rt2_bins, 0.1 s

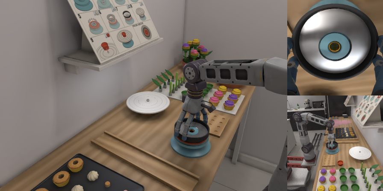R 666 -122 89, 0 1 -100, 21 98 1, 126, tips 19 -75 145, 18 76 145, -18 76 145, -18 -75 145. Camera 412 624 652, 48 -74 -47, -84 -54 -2

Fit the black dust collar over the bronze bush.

0 128 128 124 128 128 128 12 128 128 128 128 128 128 128 128 128 128 128 128
